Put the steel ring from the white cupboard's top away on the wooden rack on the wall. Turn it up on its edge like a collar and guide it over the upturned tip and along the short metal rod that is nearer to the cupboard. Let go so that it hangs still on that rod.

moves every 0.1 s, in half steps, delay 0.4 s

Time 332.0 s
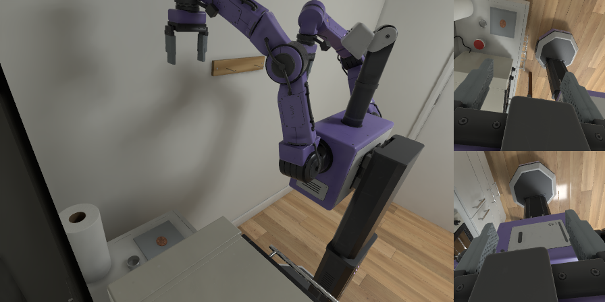C531 R571560487500600500575500566094e638539525 L473542443500600500575500566094e539530414

hold
R509500507500504500500 L496510495500510500500
R523500521500508500500 L488524490500524500500
R543500541500518500500 L478548481500548500500e512496491
R561500558500526500500 L467570470498574501500e524494506
R575498572500536500500 L460590462497596503500e531492518
R584498579500540500500 L457600454497612503500e527494515
R586500579500542500500 L457604450496620506500e521496511
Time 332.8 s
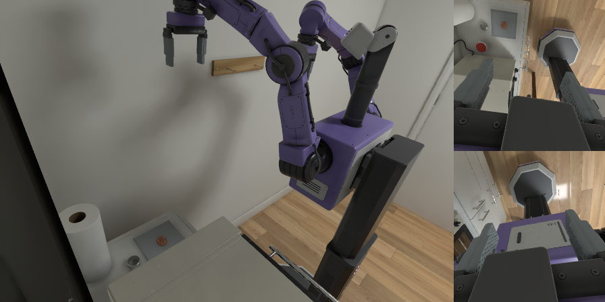C531 R574560490500600500578500563094e641540528 L471545442500600500582500557094e539529412

R582500576500540500500 L459606447495624504495e515498507
R570500565499534498500 L462606444493624505500e510498505
R556498551501526497500 L464604445491626505494e505498502
R537500535501516497500 L467600446488626507500e503500497
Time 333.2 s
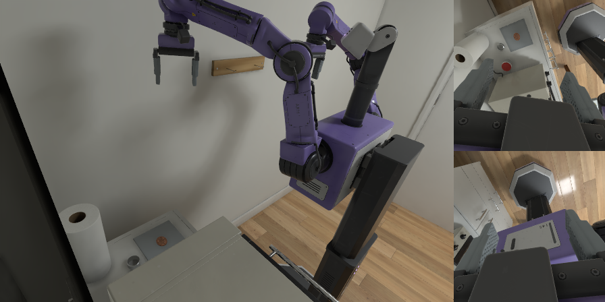C531 R585560501499600500588501547094e652542532 L465559436499600499600501509094e543528414

L469598447487626505497e498500494
L471598447484624504500e495502491
L473598446482624503497e489500489
L475598445480624503500e486502486
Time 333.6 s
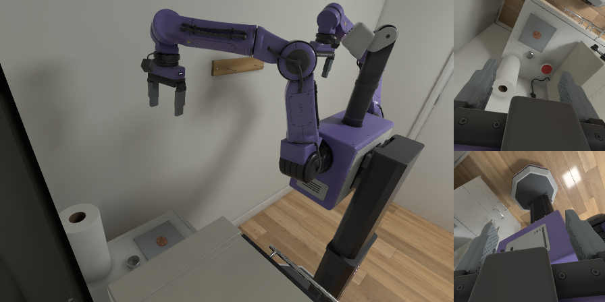C531 R597560512499600499595501530094e666546535 L459577427495600497580502440086e544528414

L478596446479624501497e483502483
L480596448478624500500e479504478
L480596448477624500497e475506473
L480598448474624499500e469508469
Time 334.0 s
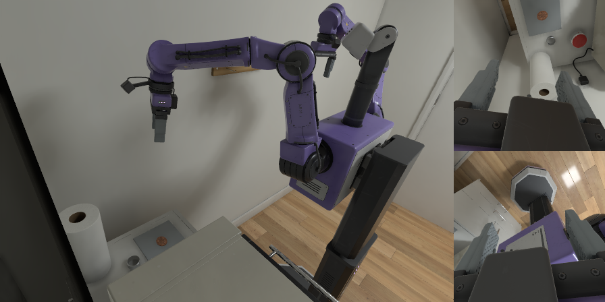C531 R598560513500600500596500528094e668546535 L454595417489599494512495401080e542528412

L480600448473624497496e466512466
L483602449471622496500e460516462
L483602449470622494497e456520457
L483604451470622494500e451524450
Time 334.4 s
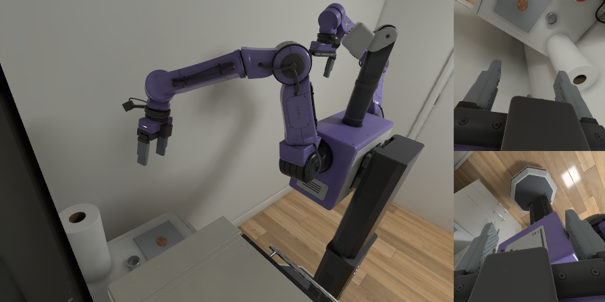C531 R598560513500600500596500528094e668546535 L451610409484598491451484414074e539529409

L483606451469622492496e447530445
L483612451467620491500e443538445
L483614451466620489500e438544449
L482620453466620489500e435552454
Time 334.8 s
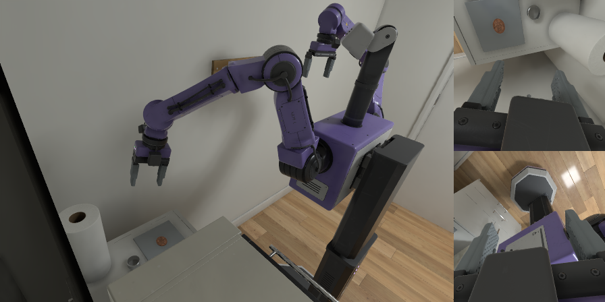C531 R598560513500600500596500528094e668546535 L447629399479597487405476479067e531532401

L483622455465618488500
L482626460470602488500
L481628462477576491500
L481626467487546494500e430578490
